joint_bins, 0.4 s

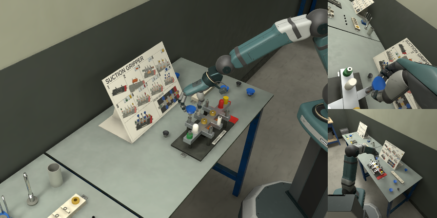R joints 21 23 105 14 1, 611 -196 976, 1 0 -100, 93 -37 1, 34, tips 17 20 124, 25 69 125, 6 68 125. Torso joints 593. Base. Camera 1161 869 1906, -29 -73 -62, -94 34 5

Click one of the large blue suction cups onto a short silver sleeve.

128 131 130 124 128 50 128 128 128 128 128 128 128 128 128 128 128 128 128
